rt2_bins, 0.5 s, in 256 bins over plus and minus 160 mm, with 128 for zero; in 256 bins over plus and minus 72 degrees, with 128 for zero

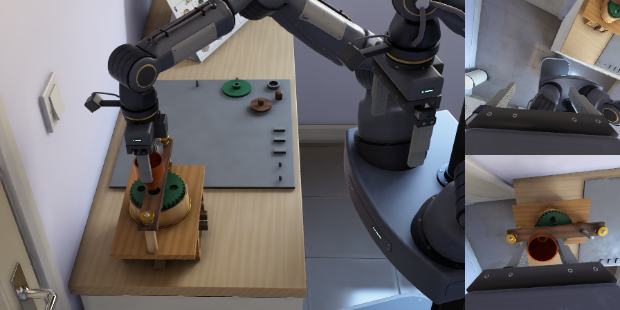R 602 -106 242, 0 0 -100, -29 -96 0, 58. L 267 220 493, 0 0 -100, 0 -100 0, 110. Base. Camera 653 864 1070, -17 -74 -65, -97 25 -4

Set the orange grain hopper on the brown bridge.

0 128 127 127 128 128 128 133 128 128 128 128 128 128 0 128 128 128
